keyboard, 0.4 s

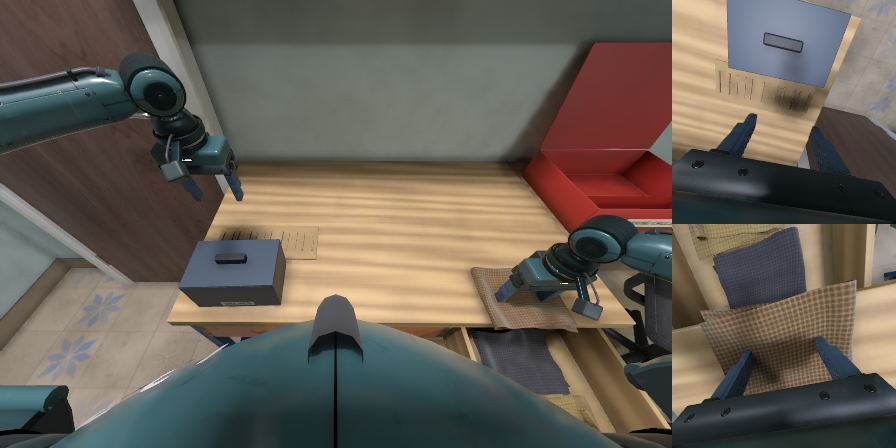R 413 501 228, 0 100 1, -100 0 -1, 85. L -239 322 363, 0 99 10, -100 0 0, 73. Base. Head 0 49. Camera 1297, 0 75 66, 100 0 0

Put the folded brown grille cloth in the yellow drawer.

R> d16 s17
